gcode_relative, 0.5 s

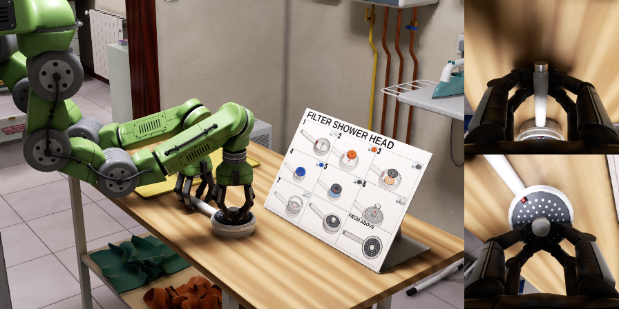R 470 -314 55, 0 0 -100, 87 -50 0, 22, tips 18 -19 146, 18 19 146, -18 5 144, -18 -5 145. L 469 -132 17, 0 0 -100, 100 5 0, 17, tips 18 15 146, 18 -18 146, -18 -18 146, -18 16 146. Base. Camera -371 -1481 806, 54 75 -38, 81 -58 0

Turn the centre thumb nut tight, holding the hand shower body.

T1 G91 G1 X-3.0 Y2.5 Z0.1 A-0.1 B0.2 C-10.1 S7.0
T2 G91 G1 X0.0 Y0.0 Z0.0 A0.0 B0.0 C0.0 S2.7
T2 M100 (thumb) 1.1 -0.6 0.1
T2 M100 (ring) -1.0 -0.1 -0.8
